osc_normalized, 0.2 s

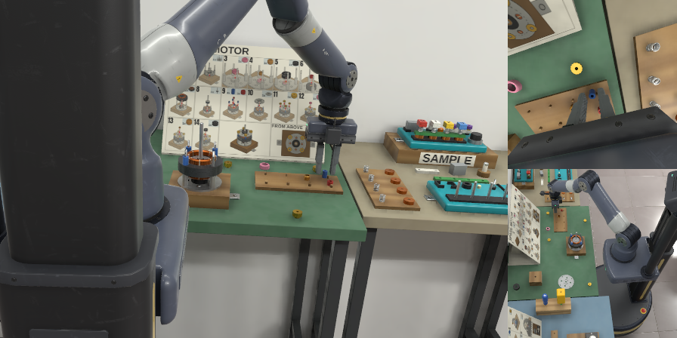R 439 -416 32, 0 0 -100, -4 -100 0, 23. Base. Camera -681 -148 491, 92 -8 -38, -6 -100 7

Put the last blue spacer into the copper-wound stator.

[0.002, 0.003, -0.002, 0.006, -0.010, 0.000, 1.00, 0.000, 0.000, 0.000]
